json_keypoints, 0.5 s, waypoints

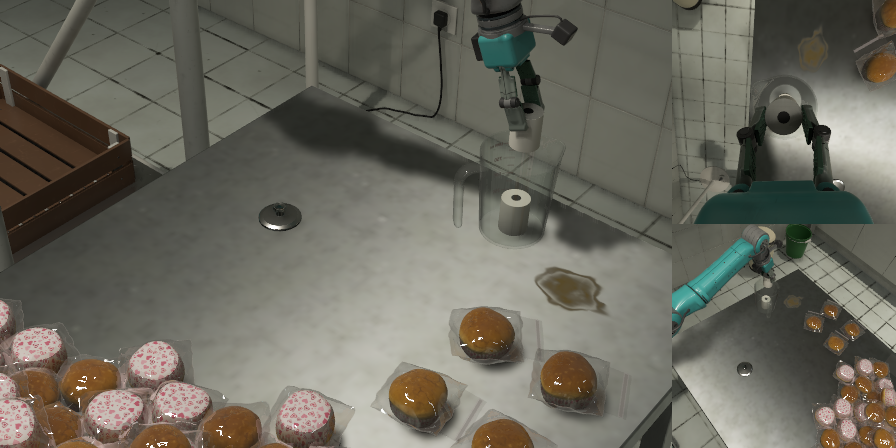R 1172 139 215, 36 6 -93, 15 -99 0, 44. Camera 1850 -1048 1093, -51 59 -63, 75 66 0
{"arm": {"points": [1129.0, 132.2, 326.7, 1166.8, 170.8, 214.9, 1176.6, 107.7, 214.7]}}

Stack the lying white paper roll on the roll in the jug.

{"arm": {"points": [1129.6, 133.3, 278.7, 1168.2, 165.9, 166.8, 1176.3, 114.4, 166.7]}}
